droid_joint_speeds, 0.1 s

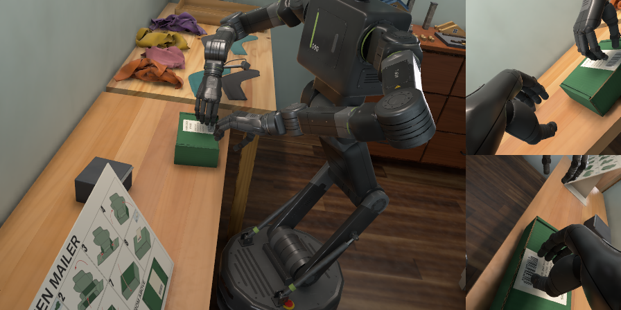R joints 38 54 -60 121 63 -53 -8, 352 -123 904, 1 3 -100, 43 90 3, 30, tips 15 25 124, 21 69 126, 4 70 125, -13 70 122, -27 72 109. L joints 84 57 -122 129 164 30 -86, 382 90 953, 30 -30 -91, -64 65 -42, 40, tips 15 -20 124, 21 -74 126, 4 -75 126, -12 -75 121, -27 -77 109. Torso joints 375. Base. Camera 864 1051 1580, -39 -75 -53, -91 38 13

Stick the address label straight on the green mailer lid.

[-0.27, 0.57, 0.24, 0.57, -0.39, -0.01, 0.91, 0.69, 0.000, 0.000, 0.000, 0.000, 0.000, 0.000, 0.000, 0.000, 0.000, 0.000, 0.000, 0.000, 0.000, 0.000, 0.000, 0.00, 0.00, 0.00, 0.00, 0.00, 0.00, 0.00, 0.58, 0.000, 0.000, 0.000, 0.000, 0.000, 0.000, 0.000, 0.000, 0.000, 0.000, 0.000, 0.000, 0.000, 0.000, 0.000, 0.000, 0.000, 0.000, 0.00]
